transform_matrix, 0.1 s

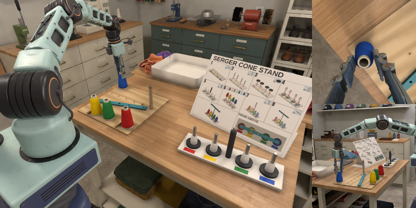R 631 331 105, 8 -3 -100, -35 -94 0, 40. Base. Camera -137 -479 597, 67 50 -54, 58 -81 -3
matrix: 0.934 -0.347 0.080 0.631 -0.346 -0.938 -0.028 0.331 0.084 -0.002 -0.996 0.105; gripper: 0.040
base: 0.000 0.000 0.000

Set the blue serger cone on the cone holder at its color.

matrix: 0.934 -0.347 0.082 0.631 -0.346 -0.938 -0.027 0.329 0.086 -0.003 -0.996 0.137; gripper: 0.028
